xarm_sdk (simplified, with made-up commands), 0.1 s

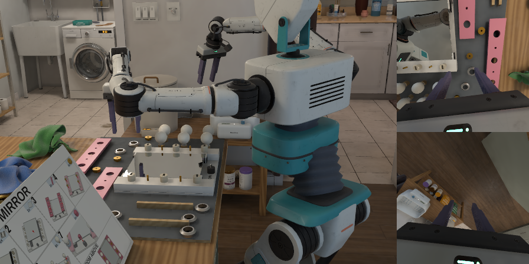R 674 -153 174, 32 -2 -95, 7 100 0, 56. L 493 366 115, -1 -1 -100, 63 77 -1, 72. Base. Camera -823 1097 651, 73 -59 -35, -63 -78 -2
right.set_servo_cartesian([673.8, -152.9, 173.7, 180.0, 18.9, 176.2])
right.set_gripper_position(373)
left.set_servo_cartesian([493.3, 365.9, 114.9, -179.5, -0.1, 140.8])
left.set_gripper_position(478)
base.move(0.0, 0.0, 0.0)

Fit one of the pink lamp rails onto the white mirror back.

right.set_servo_cartesian([673.9, -152.8, 173.7, 180.0, 18.8, 176.2])
left.set_servo_cartesian([526.4, 408.8, 107.2, -180.2, 0.1, 137.0])
